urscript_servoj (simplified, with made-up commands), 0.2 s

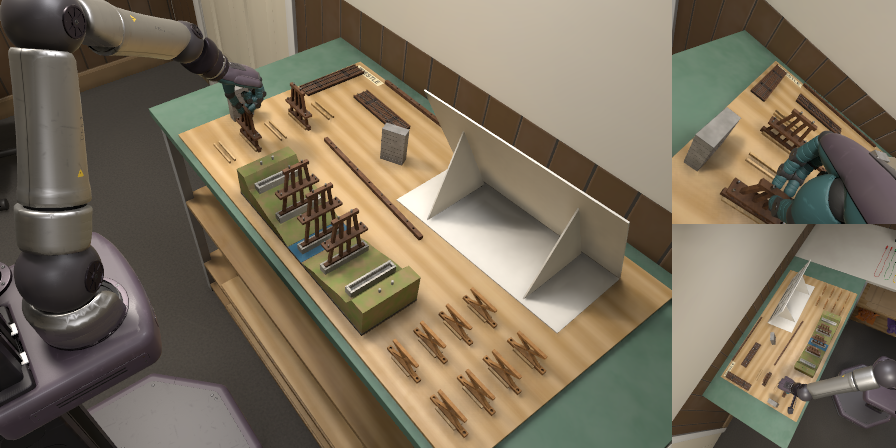R joints -47 33 -8 90 -36 33 67, 539 336 109, 0 0 -100, 100 1 0, 4, tips 16 38 124, 22 57 124, 4 57 122, -10 40 66, -21 39 60. Torso joints 600. Base. Camera 115 -631 861, 38 55 -74, 82 -58 0
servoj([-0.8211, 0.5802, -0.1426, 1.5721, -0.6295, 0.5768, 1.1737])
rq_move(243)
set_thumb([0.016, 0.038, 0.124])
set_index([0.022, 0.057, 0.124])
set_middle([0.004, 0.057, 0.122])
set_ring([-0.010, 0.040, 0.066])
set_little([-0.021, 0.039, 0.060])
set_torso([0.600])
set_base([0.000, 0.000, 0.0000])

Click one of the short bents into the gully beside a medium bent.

servoj([-0.8206, 0.5810, -0.1420, 1.5705, -0.6289, 0.5774, 1.1731])
rq_move(255)
set_thumb([0.016, 0.053, 0.119])
set_index([0.021, 0.053, 0.122])
set_middle([0.004, 0.051, 0.119])
set_base([0.000, 0.000, -0.0001])
